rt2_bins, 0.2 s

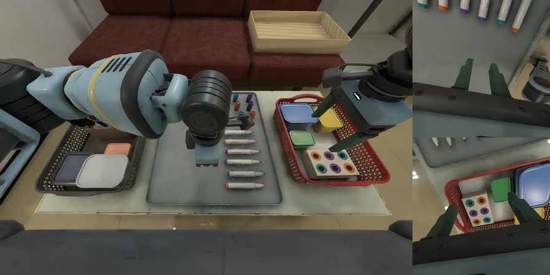R 497 -298 183, -1 -1 -100, 100 1 -1, 92. L 459 0 104, 0 1 -100, -100 -1 0, 30. Base. Head 0 60. Camera 310 0 467, 50 0 -87, 0 -100 0

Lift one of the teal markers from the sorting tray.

0 128 128 128 128 128 128 42 122 89 112 128 128 128 184 128 128 128 128 128
